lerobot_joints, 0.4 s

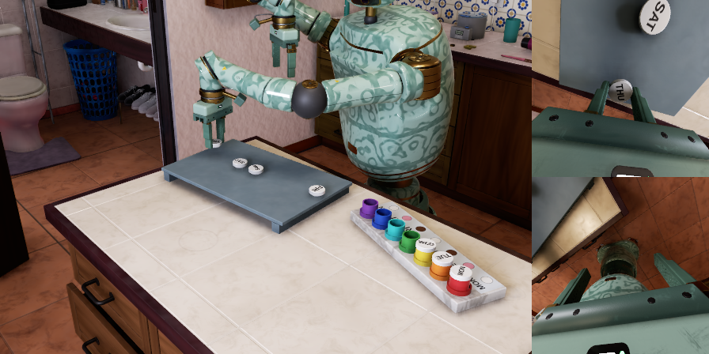R joints 137 33 -88 125 -92 110 -123, 355 -98 224, 0 0 -100, 0 -100 0, 110. L joints 100 6 -77 63 122 -122 42, 607 25 75, 0 0 -100, 83 55 0, 38. Torso joints 206. Base. Camera 974 1478 701, -30 -84 -44, -94 34 -1
{"right_j1.pos": 137.2, "right_j2.pos": 32.7, "right_j3.pos": -87.8, "right_j4.pos": 124.6, "right_j5.pos": -91.6, "right_j6.pos": 110.2, "right_j7.pos": -123.1, "right_grip.pos": 100, "left_j1.pos": 99.6, "left_j2.pos": 6.0, "left_j3.pos": -76.8, "left_j4.pos": 63.2, "left_j5.pos": 122.2, "left_j6.pos": -122.5, "left_j7.pos": 41.6, "left_grip.pos": 34, "t1.pos": 205.9, "forward.pos": 0.0, "left.pos": 0.0, "turn_left.pos": 0.0}

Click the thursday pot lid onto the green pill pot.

{"right_j1.pos": 137.2, "right_j2.pos": 32.7, "right_j3.pos": -87.8, "right_j4.pos": 124.6, "right_j5.pos": -91.6, "right_j6.pos": 110.2, "right_j7.pos": -123.0, "right_grip.pos": 100, "left_j1.pos": 100.4, "left_j2.pos": 24.9, "left_j3.pos": -76.6, "left_j4.pos": 86.6, "left_j5.pos": 130.6, "left_j6.pos": -126.5, "left_j7.pos": 49.1, "left_grip.pos": 31, "t1.pos": 205.8, "forward.pos": -0.1, "left.pos": 0.1, "turn_left.pos": 0.0}
